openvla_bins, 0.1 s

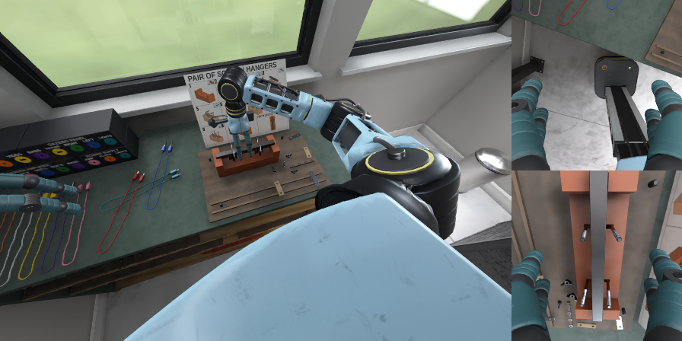R -57 -105 631, 1 54 84, -32 -80 52, 112, tips 19 -65 132, 19 65 132, -19 65 132, -19 -65 132. L -342 78 245, 0 52 85, 81 -50 31, 112, tips 19 66 131, 19 -66 131, -19 -66 131, -19 66 131. Base. Head -36 58. Camera 630, 0 -52 -85

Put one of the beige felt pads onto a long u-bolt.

129 129 127 128 126 125 235 128 137 127 128 119 127 128 119 127 128 137 127 128 128 128 128 128 128 255 128 128 128 128 128 128 128 128 128 128 128 128 128 128 128 128 128
